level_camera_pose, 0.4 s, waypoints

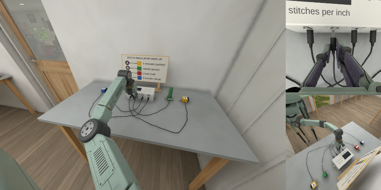R -65 459 651, 21 93 30, 96 -14 -22, 13. Base. Camera 517, 0 55 83, 100 0 0
R484615413521593530596486478013 B500500500

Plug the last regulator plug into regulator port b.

R485615418521593531596486478000
